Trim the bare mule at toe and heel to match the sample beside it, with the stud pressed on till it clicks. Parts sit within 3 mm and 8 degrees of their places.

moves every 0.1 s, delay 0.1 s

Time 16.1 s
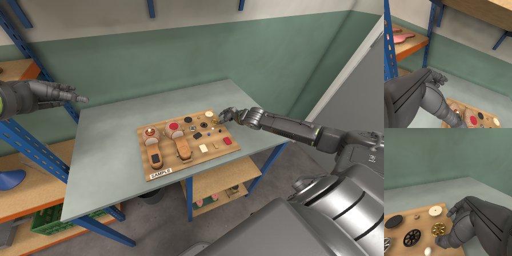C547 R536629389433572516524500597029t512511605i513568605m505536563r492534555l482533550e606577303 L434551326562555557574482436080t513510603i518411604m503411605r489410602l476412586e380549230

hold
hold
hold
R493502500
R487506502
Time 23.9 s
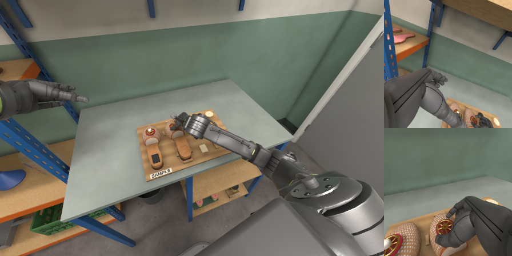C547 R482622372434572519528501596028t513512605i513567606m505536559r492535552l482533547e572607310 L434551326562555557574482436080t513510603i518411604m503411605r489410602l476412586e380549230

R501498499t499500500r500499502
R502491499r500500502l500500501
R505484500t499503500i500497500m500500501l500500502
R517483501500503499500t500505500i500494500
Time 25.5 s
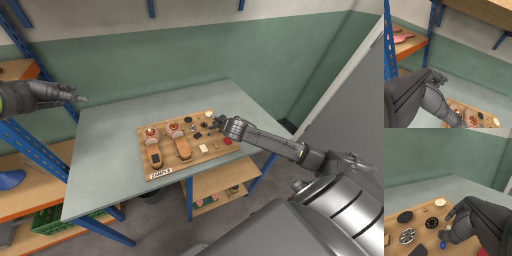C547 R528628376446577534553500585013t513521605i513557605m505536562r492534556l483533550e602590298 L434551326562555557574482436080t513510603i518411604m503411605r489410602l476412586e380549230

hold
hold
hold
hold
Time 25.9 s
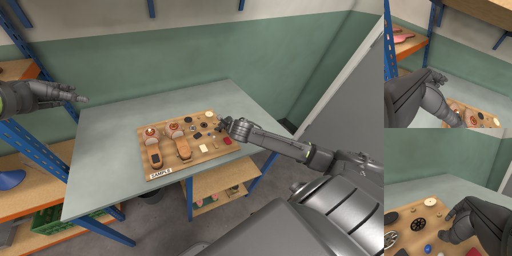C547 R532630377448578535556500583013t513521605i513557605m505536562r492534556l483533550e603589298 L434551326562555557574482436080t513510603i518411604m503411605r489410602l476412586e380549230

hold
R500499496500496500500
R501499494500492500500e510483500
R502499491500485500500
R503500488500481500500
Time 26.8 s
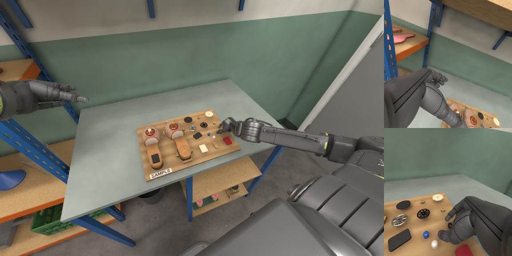C547 R533630371440578517527500596013t513521605i513557605m505536562r492534556l483533550e610572298 L434551326562555557574482436080t513510603i518411604m503411605r489410602l476412586e380549230

R502499484500480500500e505462506
R500499487500484500500e502477504
hold
hold
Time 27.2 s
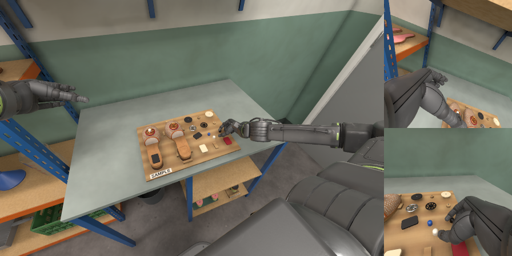C547 R533630367438578506509500600013t513521605i513557605m505536562r492534556l483533550e612562300 L434551326562555557574482436080t513510603i518411604m503411605r489410602l476412586e380549230

R501498497500498500500
R501498498
hold
hold
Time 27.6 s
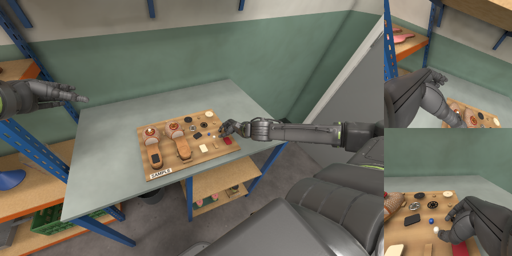C547 R533629367437578504507500600013t513521605i513557605m505536562r492534556l483533550e612562299 L434551326562555557574482436080t513510603i518411604m503411605r489410602l476412586e380549230

hold
hold
hold
R500499498
hold
hold
R500498498
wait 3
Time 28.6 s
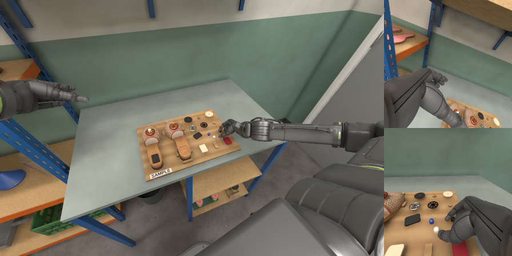C547 R533629367437578504507500600013t513521605i513557605m505536562r492534556l483533550e612562299 L434551326562555557574482436080t513510603i518411604m503411605r489410602l476412586e380549230

hold
R495502499e496502504
R491504499e496507505
R486506500e495519503
R486509500
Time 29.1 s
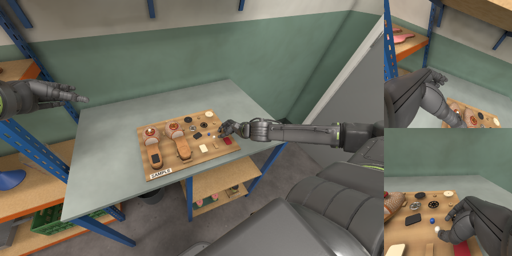C547 R532631367437578505507500600013t513521605i513557605m505536562r492534556l483533550e611565300 L434552326562555557575482436080t513510603i518411604m503411605r489410602l476412586e380549230

R487512499
R490514499
R494513499
R497509499
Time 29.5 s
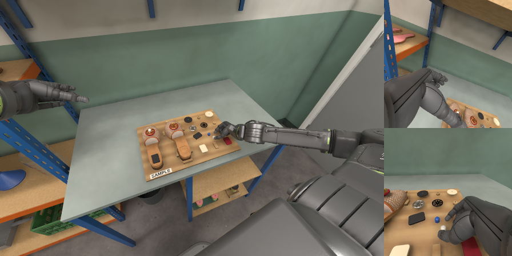C547 R528634367437578505507500600013t513521605i513557605m505536562r492534556l483533550e609573299 L434551326562555557575482436080t513510603i518411604m503411605r489410602l476412586e380549230

hold
R499501498
Rt500504500i500497500
Rt500506500i500495500
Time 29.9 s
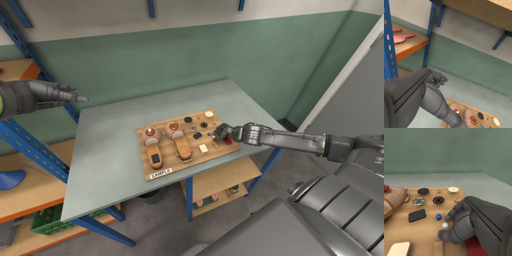C547 R528636367437578504507500600013t513522605i513557605m505536562r492534556l483533550e609575299 L434551326562555557574482436080t513510603i518411604m503411605r489410602l476412586e380549230

hold
Rt500506500i500495500
Ri500495500
Rt500505499i501495499m500500499r500500499l500500499
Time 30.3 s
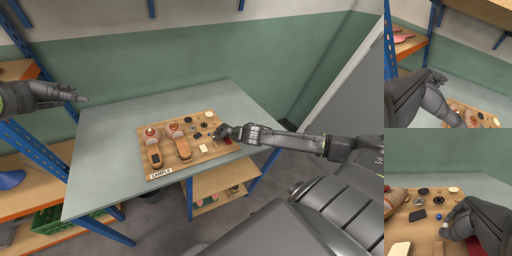C547 R528636367437578504507500600004t513528605i513552605m505536562r492534556l483533550e609575299 L434552326562555557574482436080t513510603i518411604m503411605r489410602l476412586e380549230

Rt500505498m500500498r500500498l500500498
Rt500507498i501494498m500500497
Rr500500497l500500498
Rm500500497l500500498
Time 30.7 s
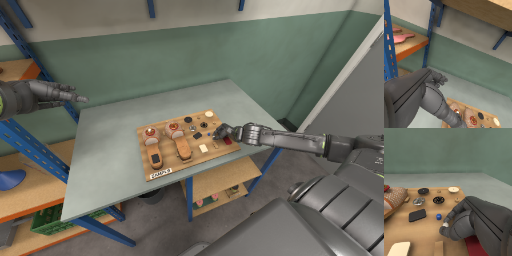C547 R528636367437578504507500600002t513529604i513550605m505537560r492534554l482533549e609575299 L434552326562555557574482436080t513510603i518411604m503411605r489410602l476412586e380549230

hold
Rr499501498l500501499
hold
R500498499
R498491499
R493482500
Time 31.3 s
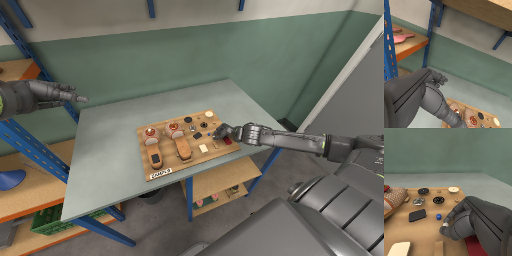C547 R528636367437578504507500600002t513529605i513550605m506537558r491535551l482534547e609575299 L434551326562555557574482436080t513510603i518411604m503411605r489410602l476412586e380549230

R481475501
R468470503
R456468504
R448466505
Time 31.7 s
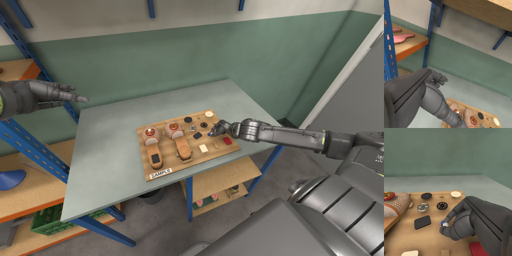C547 R522629368438578505508500600002t513529605i513550605m506537558r491535551l482534547e607577302 L434551326562555557575482436080t513510603i518411604m503411605r489410602l476412586e380549230

R443467505
R440469505
R439475506
R442481506
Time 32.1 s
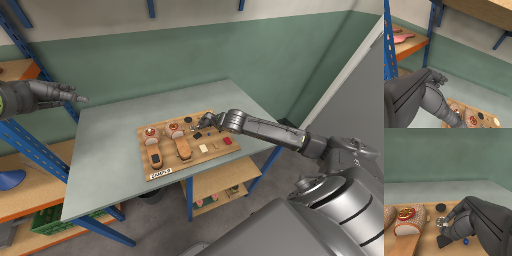C547 R504620370438578505508500600002t513529605i513550605m506537558r491535551l482534547e594590308 L434551326562555557575482436080t513510603i518411604m503411605r489410602l476412586e380549230

R451488504
R462493502
R477496501501499501500
Re489502506
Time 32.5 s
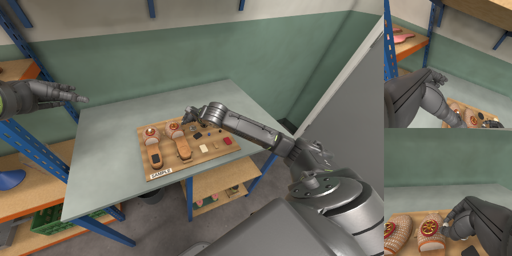C547 R490616371438578504507500600002t513529605i513550605m506537558r491535551l482534547e582597313 L434552326562555557575482436080t513510603i518411604m503411605r489410602l476412586e380549230

hold
R499499499500500500500t502505499
hold
hold
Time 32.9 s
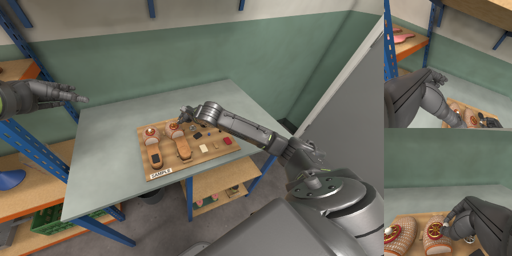C547 R488616371437578504507500600002t513529605i513550605m506537558r491535551l482534547e581596314 L434551326562555557575482436080t513510603i518411604m503411605r489410602l476412586e380549230

hold
R491501500
R482503501
R479505502
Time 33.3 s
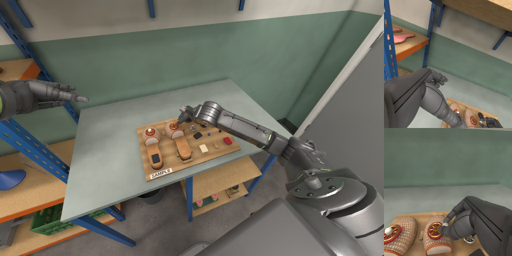C547 R487616372437578504507500600002t514529605i513550605m506537558r491535551l482534547e579597315 L434551326562555557575482436080t513510603i518411604m503411605r489410602l476412586e380549230

R484506501
R491506500
R496506500
R499506500
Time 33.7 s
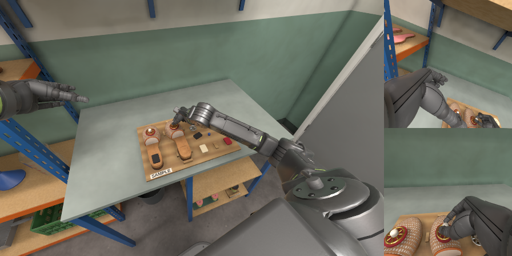C547 R482618372437578504507500600002t514529605i513550605m506537558r491535551l482534547e575600315 L434551326562555557574482436080t513510603i518411604m503411605r489410602l476412586e380549230

R500506499t499506498
R500505499
R500504499
R500503499
